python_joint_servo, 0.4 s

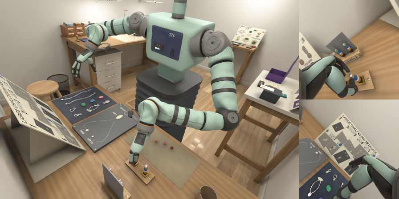R joints 43 66 -37 136 79 -107 102, 414 -216 219, 0 0 -100, 100 0 0, 81, tips 13 -10 103, 18 89 104, 3 90 105. L joints 31 42 -42 109 48 -107 113, 472 228 55, -1 -2 -100, -89 -46 1, 11, tips 14 -23 90, 15 -56 92, 6 -37 62. Torso joints 303. Base. Camera 727 472 582, -63 -52 -57, -69 72 10
right.servo_j([0.743, 1.156, -0.650, 2.379, 1.385, -1.876, 1.788])
right.gripper.move(0.081)
right.move_thumb(0.013, -0.010, 0.103)
right.move_index(0.018, 0.089, 0.104)
right.move_middle(0.003, 0.090, 0.105)
left.servo_j([0.534, 0.737, -0.742, 1.898, 0.834, -1.875, 1.976])
left.gripper.move(0.011)
left.move_thumb(0.014, -0.023, 0.090)
left.move_index(0.015, -0.056, 0.092)
left.move_middle(0.006, -0.037, 0.062)
torso.move(0.303)
base.move(0.000, 0.000, 0.000)

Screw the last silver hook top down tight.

right.servo_j([0.743, 1.156, -0.650, 2.380, 1.385, -1.877, 1.790])
left.servo_j([0.496, 0.394, -0.534, 1.744, 0.873, -2.486, 2.515])
left.move_index(0.014, -0.055, 0.091)
